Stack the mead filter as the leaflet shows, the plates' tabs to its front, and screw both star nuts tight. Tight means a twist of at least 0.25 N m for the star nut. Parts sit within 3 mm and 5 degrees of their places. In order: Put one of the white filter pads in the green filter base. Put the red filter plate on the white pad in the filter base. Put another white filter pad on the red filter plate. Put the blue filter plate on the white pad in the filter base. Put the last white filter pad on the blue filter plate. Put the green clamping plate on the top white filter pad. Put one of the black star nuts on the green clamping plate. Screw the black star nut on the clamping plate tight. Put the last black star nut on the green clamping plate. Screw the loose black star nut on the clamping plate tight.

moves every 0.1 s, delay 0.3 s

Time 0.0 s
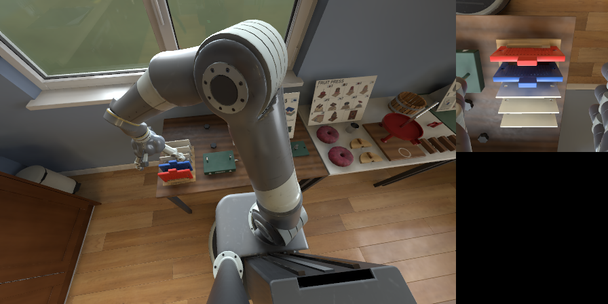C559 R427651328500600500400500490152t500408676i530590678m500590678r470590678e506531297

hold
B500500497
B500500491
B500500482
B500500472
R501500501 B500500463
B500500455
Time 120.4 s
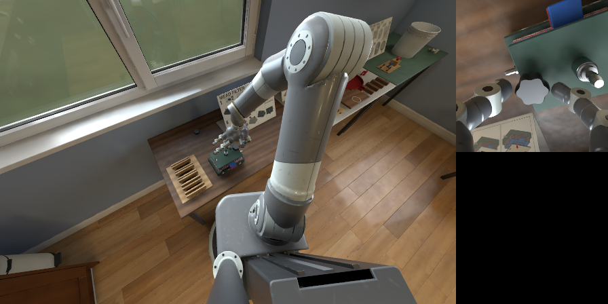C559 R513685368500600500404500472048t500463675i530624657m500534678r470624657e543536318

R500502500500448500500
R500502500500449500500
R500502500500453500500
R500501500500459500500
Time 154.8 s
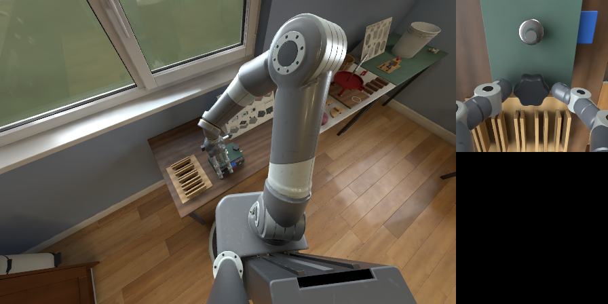C559 R485685350500600500552500414048t500463676i530622659m500534678r470625657e536537320

Rt500504500i500502498m500496500
Rt500512500m500489500
Rt500508500m500493500
Rt500506499i500502498m500491498r500498502
Rt500514495i500499501m500476491r500495504
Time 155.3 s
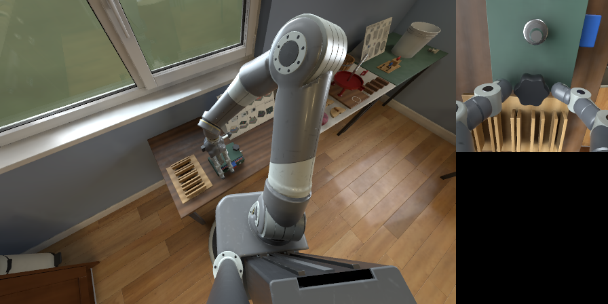C559 R485685350500600500553500415047t500464676i530622659m500534678r470625657e536537320

Rt500524490i500496504m500462483r500493506
R500500500500503500500t500526490i500493506m500461482r500492506
R500499500500518500500t500528489i500492506m500460481r500492506
R500499499500535500500i500492506r500492506
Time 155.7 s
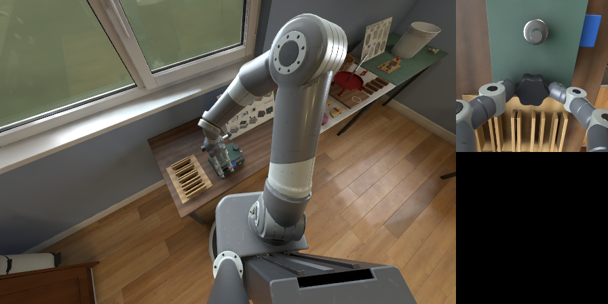C559 R485685350500600500553500415037t500469676i530620661m500529678r470623658e536537320

R500499499500546500500t500527490i500493505r500492505
R500499499499551500500i500494504r500492505
R500499500499552500500i500497502r500492505
R500499500500552500500i500498501r500492505
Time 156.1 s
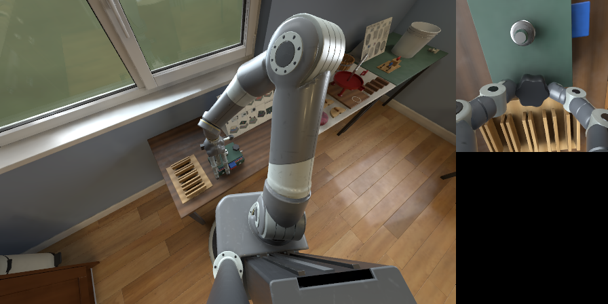C559 R485686350500600500527500404035t500470675i530612667m500528677r470614665e534536319

R500499500500552500500i500498501r500492504
R500499500500552500500r500492504
R500499500500553500500i500497502r500493504
R500499500500553500500
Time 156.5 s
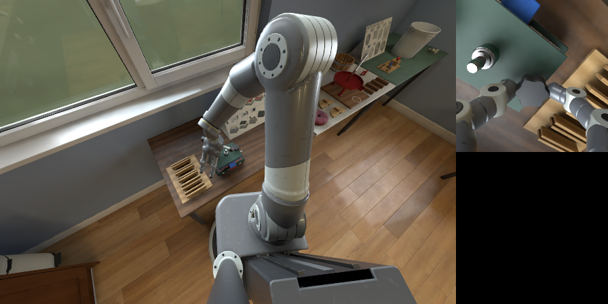C559 R485686350500600500450500414035t500470675i530607671m500528677r470604671e528535315

R500499500500552500500
R500499500500552500500
R500499501500552500500i500501499r500499500
R500499501500552501500
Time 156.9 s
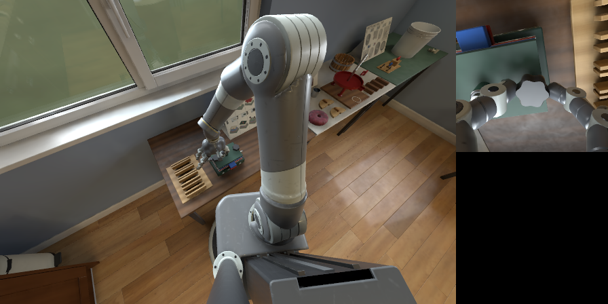C559 R485686350500600500402500478035t500470675i530604672m500528677r470596676e522533311

R501499500500552501500
R501499500500552500500i500498501
R501499500500553500500
R501499500500553500500i500496502
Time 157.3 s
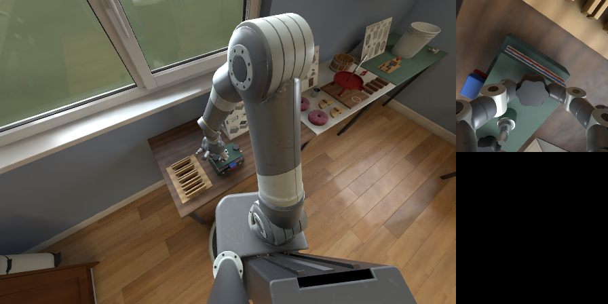C559 R485686350500600500417500556035t500470675i530604673m500528677r470594676e516533308

R501499500500552500500e484500489
R501499500501552500500
R501499500501552499500i500497501
R502499500500552500500
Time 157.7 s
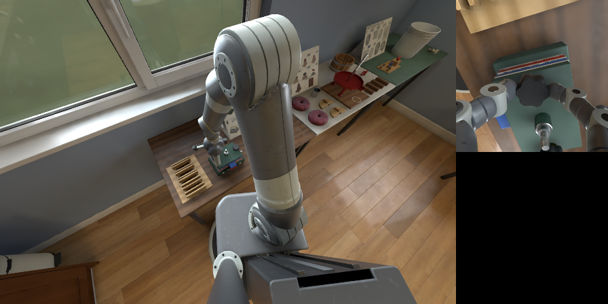C559 R485686350500600499485501599035t500470675i530602673m500528677r470594676e511533305

R502499500500552500500
R501499500500552499500i500497501
R501499499500552499500
R501499499501552500500
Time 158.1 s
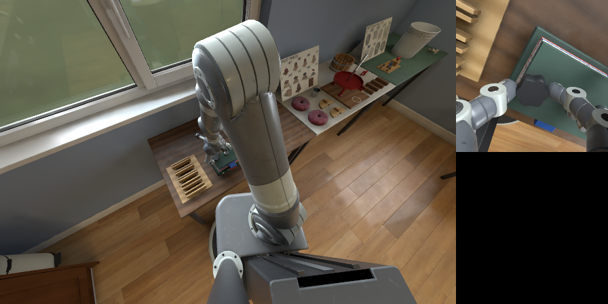C559 R485686350500600500562500579035t500470675i530598675m500528677r470594676e504533300

R501499499501553500500
R501499499500552500500
R501499499499552499500
R501499499500552499500
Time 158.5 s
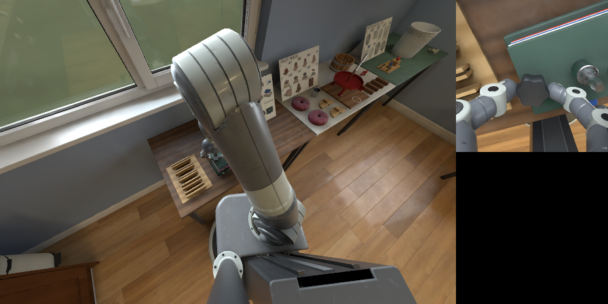C559 R485686350500600500600500509035t500470675i530595676m500528677r470594676e497535296

R501499499500552500500
R501499499500552500500
R501499499500548499500
R500499499500541499500
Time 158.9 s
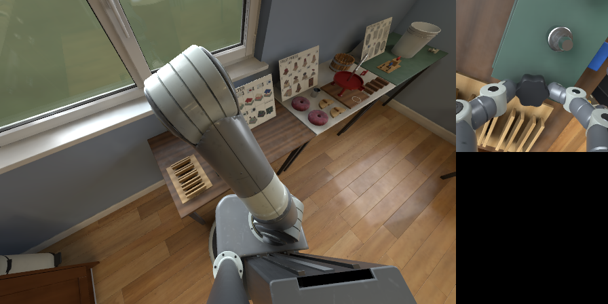C559 R485686350500600500574500433035t500470675i530595676m500528677r470594676e489537291

R500499499500524500500
hold
hold
Rt500520493i500499500m500469488
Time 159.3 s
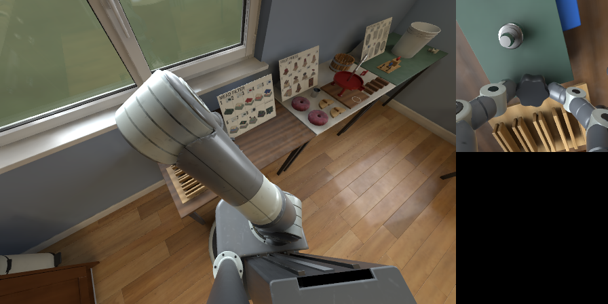C559 R485686350500600500510500401035t500470675i530595676m500528677r470594676e480542285

Rt500507498i500499500m500489497
Rt500499500i500501500m500501500
Rt500498500i500501500m500502500
Rt500497500m500503500
Rt500497500m500503500
hold
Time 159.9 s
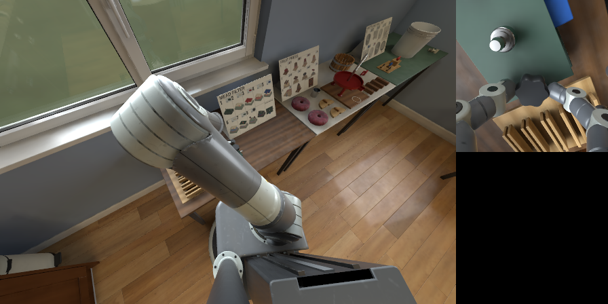C559 R485686350500600500504500400038t500468676i530595676m500529678r470594676e479542285

hold
R500500500500497500500t500499500i500512494m500502500r500513494
R500500500500482500500t500499500i500519489r500520489
R501499500500465500500t500499500i500523486r500523486
R501498501500455500500t500499500i500516489
R500498500500450500500t500499500i500511491r500511491
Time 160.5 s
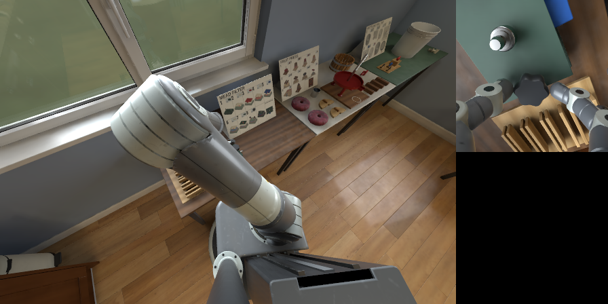C559 R485686350500600500506500400045t500465676i530597675m500533678r470597675e480542285

R500498500500448500500i500505495r500507494
R500498500500447500500i500505496
R500499500499448500500r500503497
R500500500499448500500
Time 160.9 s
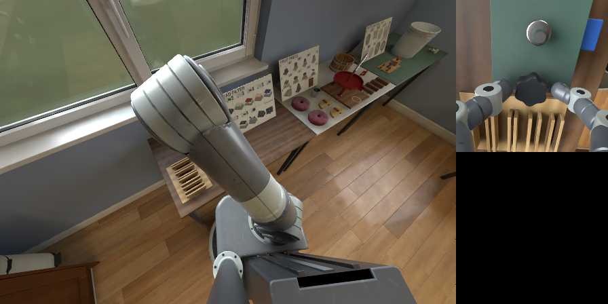C559 R485685350500600500565500424047t500464676i530620661m500534678r470619662e488538289

R500500500500448500500i500505496
R500499500500448500500
R500499500500448500500i500502498
R500500500500448500500
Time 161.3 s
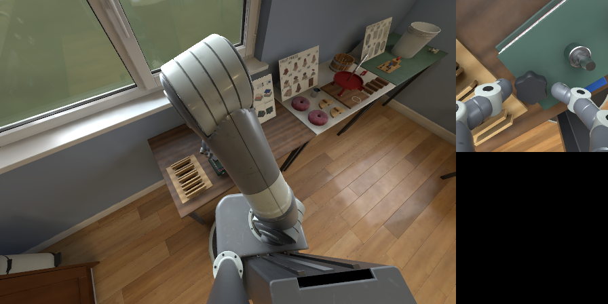C559 R485685350500600500600500497047t500464676i530622660m500534678r470624657e496535295

R501500501500448500500
R501500500499448500500
R500500500499448500500
R500500500499448500500
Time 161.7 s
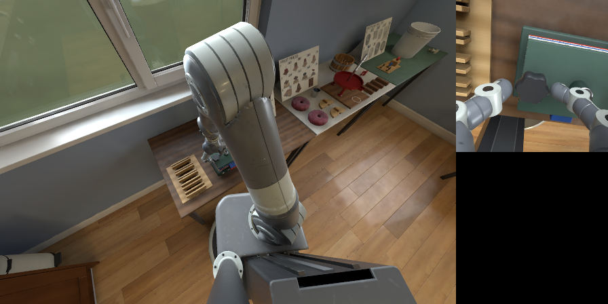C559 R485685350501600501570499571046t500464676i530625657m500533678r470624657e503533298

R500500500500448500500
R500499500500448501500
R501499500499448500500
R501500500500449500500
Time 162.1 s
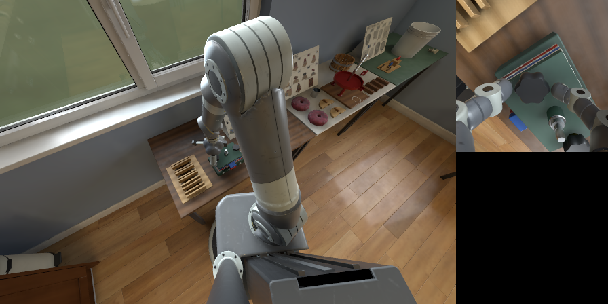C559 R485685350501600500496500600047t500464676i530625657m500534678r470624657e509533303

R500501500500448500500
R500500500500448500500
R500500500499448500500
R500500500500448500500
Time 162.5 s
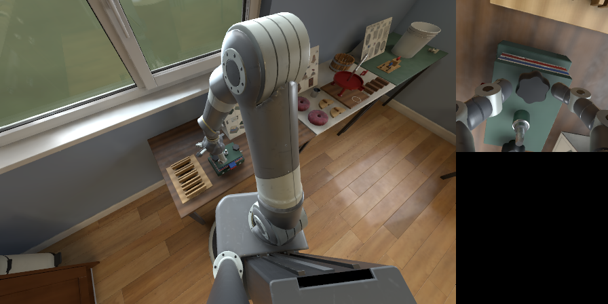C559 R485685350500600500424500565047t500464676i530625657m500534678r470624657e515532306

R500500500500448500500
R500500500500448500500
R500500501500448500500
R501500500500448500500
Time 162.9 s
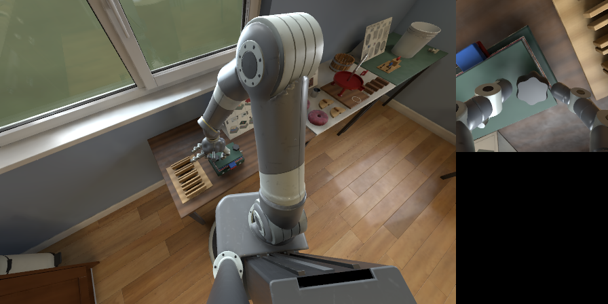C559 R485685350500600500401500489047t500464676i530625657m500534678r470624657e521533310

R500500500500448500500
R500501500500449500500
R500502500500448500500
R500502500500449500500
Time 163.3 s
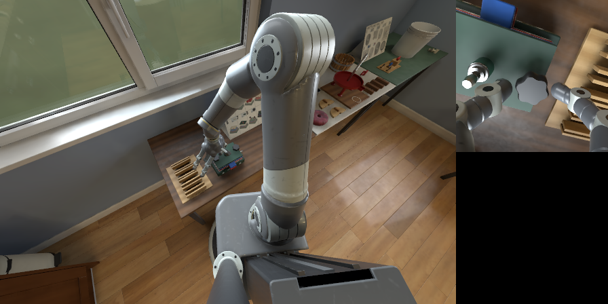C559 R485685350500600500440500420047t500464676i530625657m500534678r470624657e527534314

R500502500500452500500e510505508
R500501500500459500500
R500500500500477500500
R500500500500493500500
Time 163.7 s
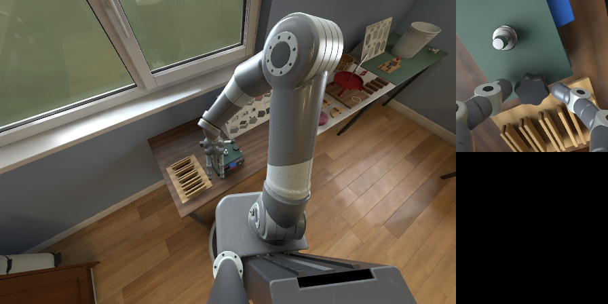C559 R485685350500600500517500401047t500464676i530625657m500534678r470624657e533536318

hold
hold
Rt500504500m500496500
Rt500512500m500489500
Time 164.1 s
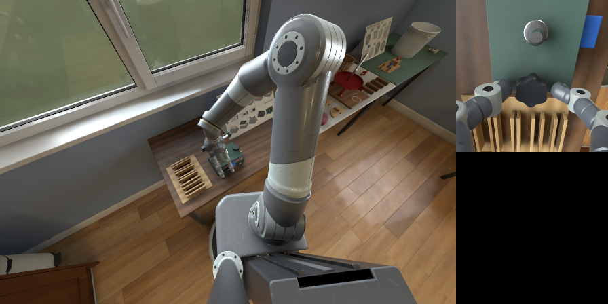C559 R485686350500600500554500416047t500464676i530625657m500534678r470624657e536537320

Rt500506499i500498502m500491498r500498502
Rt500502500i500500499m500500501r500501500
Rt500508497i500497502m500486495r500498502
Rt500519494i500495505m500471489r500494505
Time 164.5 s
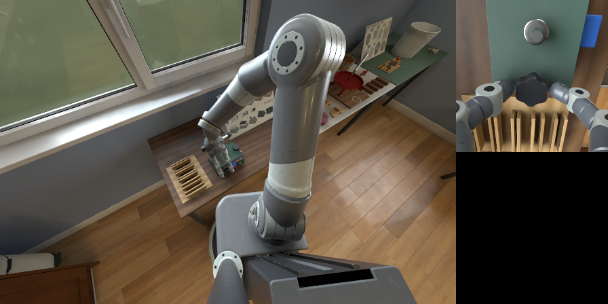C559 R485686350500600500553500415041t500467676i530625657m500531678r470624657e536537320

R501500500500503500500t500528489i500492506m500459481r500493506
R500500500500518500500i500492506r500492506
R500500499500535500500t500527490i500492506m500460482r500492506
R500499499500546500500i500492505r500492506
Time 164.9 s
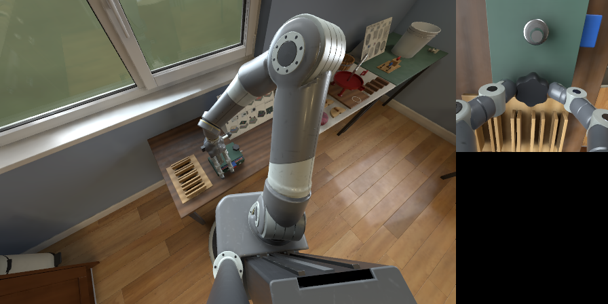C559 R485686350500600500553500415036t500469675i530622659m500529677r470622659e536537320

R500499500500551500500i500492505r500492505
R500500500500552500500i500492505r500492505
R500499500500552500500i500492505r500492505
R500499500500553500500i500492504r500492505
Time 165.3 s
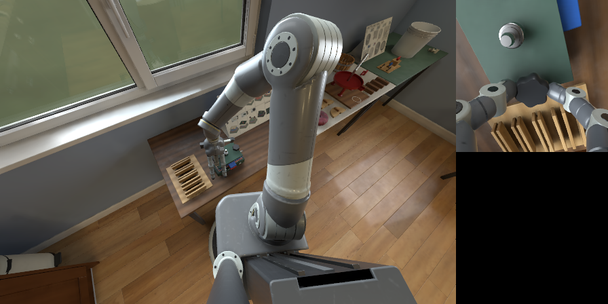C559 R485686350500600500509500400035t500470675i530612666m500528677r470613666e532536318

R500500500500553500500i500492504r500492505
R500499500500552500500i500493504r500493503
R500499500500552500500
R500500500500552500500
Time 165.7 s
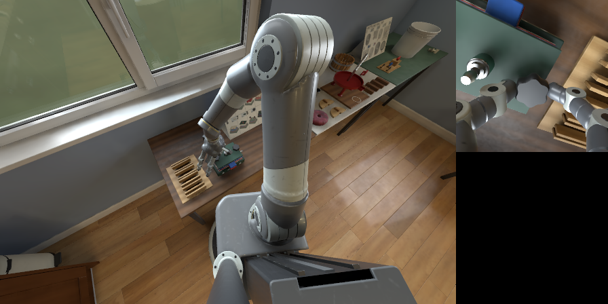C559 R485686350500600500433500426035t500470675i530603672m500528677r470604672e526534314

R500500500500552500500i500497501r500497501
R501499500500553500500
R501499500500552500500
R501500500500552500500
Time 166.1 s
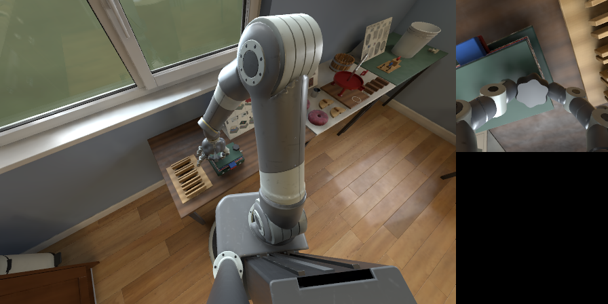C559 R485686350500600500400500498035t500470675i530596676m500528677r470597675e520533311

R501500500500552500500
R501499500500553500500
R501499500500552500500e484500490
R501500500500552500500
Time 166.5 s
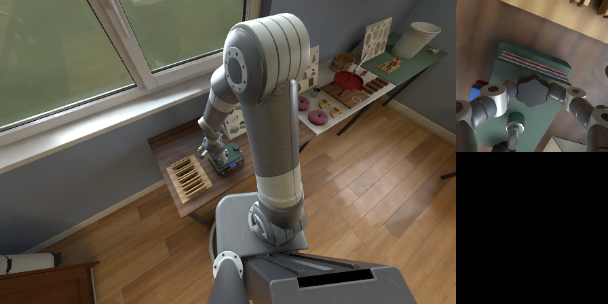C559 R485686350500600500430500572034t500470675i530594676m500528677r470594676e514533307

R501500500500553500500
R501499500500553500500
R501500500500552500500
R501500500500552500500
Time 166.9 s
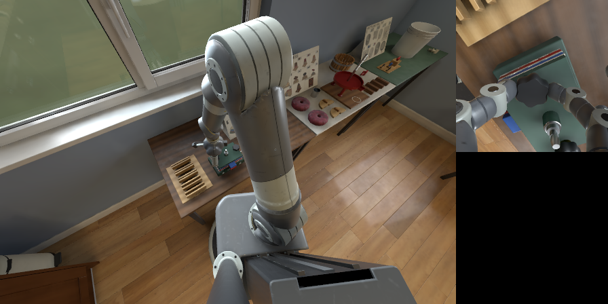C559 R485686350500600500505500600034t500470675i530594676m500528677r470594676e508533303

R501499500500552500500
R501500499500552499500
R501500499500553500500
R501500499500552500500
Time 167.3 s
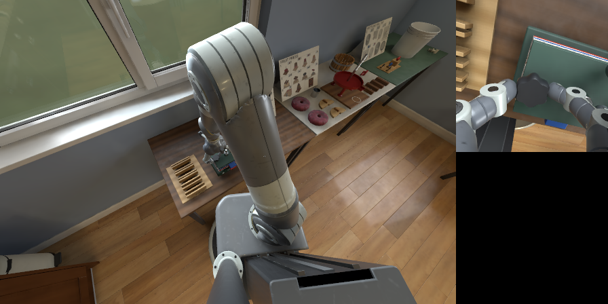C559 R484686350500600500577500564034t500470675i530594676m500528677r470594676e502534299

R501500499500552500500
R501500499500552500500
R501499499500552500500
R501500499500552500500
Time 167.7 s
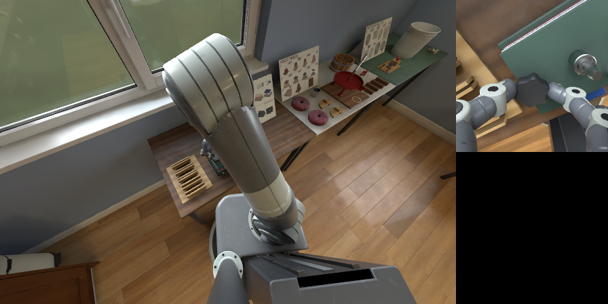C559 R484686350500600500599500488034t500470675i530594676m500527677r470594676e494536295

R500500499500551500500
R500500499500548500500
R500500500500541500500
R500499500500524500500
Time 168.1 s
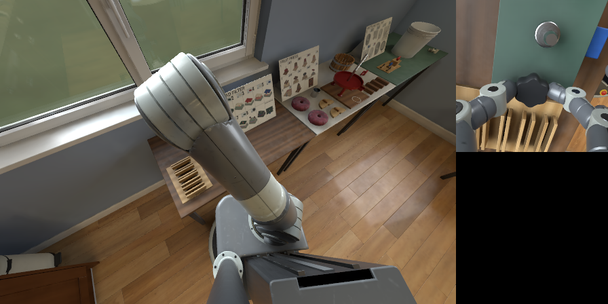C559 R485686350500600500559500419034t500470675i530594676m500527677r470594676e486539289

hold
hold
hold
hold
